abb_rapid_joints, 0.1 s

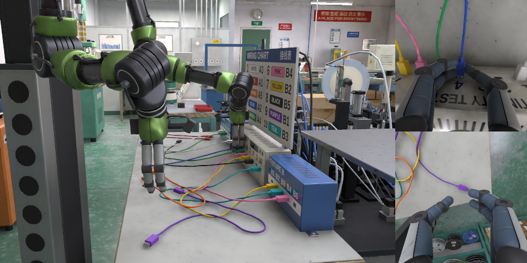R joints 37 -11 104 31 -114 52, 330 -348 133, 7 -5 -100, 11 -99 6, 28, tips 0 -23 145, 12 21 146, -12 22 147. L joints -6 8 70 -34 -90 -71, 479 231 58, 0 -7 -100, -18 98 -7, 9, tips 0 13 144, 12 -14 146, -12 -14 146. Torso joints 816. Base. Camera 497 -982 383, -13 97 -22, 99 13 0
T_ROB_R: MoveAbsJ [37.1,-11.4,103.8,30.5,-114.2,52.4], vmax, fine, tool0;
T_ROB_R: g_MoveTo 28.0;
T_ROB_R: Set_thumb [0.0,-23.3,145.4];
T_ROB_R: Set_index [11.5,21.2,146.2];
T_ROB_R: Set_middle [-11.5,22.3,146.9];
T_ROB_L: MoveAbsJ [-5.9,7.8,70.5,-34.1,-90.5,-70.6], vmax, fine, tool0;
T_ROB_L: g_MoveTo 9.4;
T_ROB_L: Set_thumb [0.0,12.6,143.7];
T_ROB_L: Set_index [11.5,-14.1,146.1];
T_ROB_L: Set_middle [-11.5,-13.6,145.9];
Set_torso [815.9];
Set_base [0.0,0.0,0.0];

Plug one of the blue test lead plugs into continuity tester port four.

T_ROB_R: MoveAbsJ [36.9,-11.3,103.7,30.5,-114.2,52.6], vmax, fine, tool0;
T_ROB_R: g_MoveTo 28.1;
T_ROB_R: Set_index [11.5,21.2,146.1];
T_ROB_R: Set_middle [-11.5,22.8,147.5];
T_ROB_L: MoveAbsJ [-5.7,9.0,69.1,-34.6,-88.9,-71.6], vmax, fine, tool0;
T_ROB_L: g_MoveTo 0.0;
T_ROB_L: Set_thumb [0.0,-10.9,131.5];
T_ROB_L: Set_index [11.5,9.7,135.1];
T_ROB_L: Set_middle [-11.5,9.5,135.0];
